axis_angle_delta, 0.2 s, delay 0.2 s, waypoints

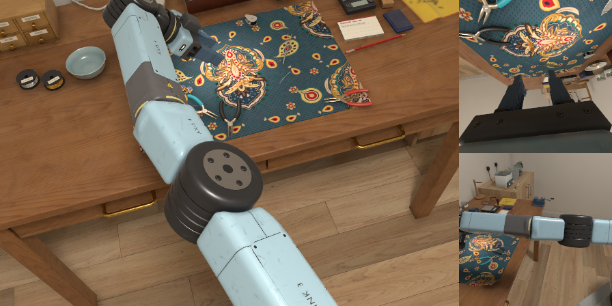R 860 -610 131, -43 -51 -74, 76 -65 0, 45. Camera 383 13 873, 34 -45 -83, -86 -50 -8

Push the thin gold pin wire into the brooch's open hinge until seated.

position: 0.4 0.4 1.6; rotation: 0.33 0.02 -0.94 0.2
